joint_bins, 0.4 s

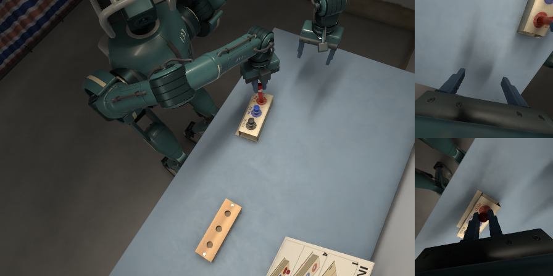R joints 126 -10 -110 85 126 -72 116, 363 122 101, 6 -2 -100, 54 84 1, 19. L joints 125 53 -114 96 -69 92 -39, 464 289 142, 0 -1 -100, -98 -20 0, 81. Torso joints 244. Base. Camera 638 -380 907, -35 28 -89, 80 59 -12

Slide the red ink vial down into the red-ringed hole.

96 153 138 113 146 122 96 23 128 128 128 128 128 128 128 188 128 128 128 128
